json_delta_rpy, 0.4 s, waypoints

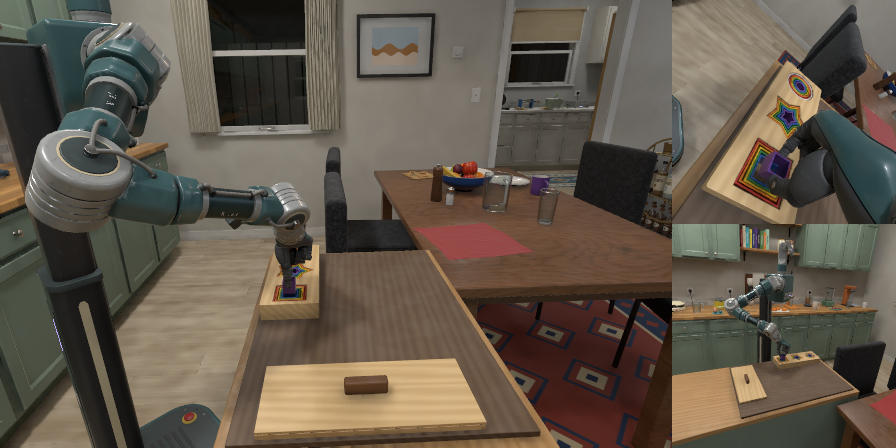R 252 -338 89, 0 -1 -100, 67 74 0, 13, tips 15 26 124, 15 64 126, 6 45 62, -10 42 56, -22 42 51. Base. Camera -205 -971 492, 65 68 -34, 72 -70 -2

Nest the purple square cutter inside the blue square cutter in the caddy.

{"arm": {"position": {"x": 1.2, "y": 0.3, "z": -18.8}, "rotation": {"roll": 0.0, "pitch": -0.5, "yaw": 0.5}, "grip": 0.00, "thumb": {"thumb_x": 0.9, "thumb_y": 12.4, "thumb_z": -2.5}, "index": {"index_x": 1.4, "index_y": -10.5, "index_z": -2.6}, "middle": {"middle_x": 0.0, "middle_y": 0.0, "middle_z": -0.1}, "ring": {"ring_x": -0.2, "ring_y": 0.3, "ring_z": 0.0}, "little": {"little_x": 0.7, "little_y": -0.9, "little_z": 0.5}}, "base": {"forward": 0.1, "left": 0.0, "turn_left": 0.0}}
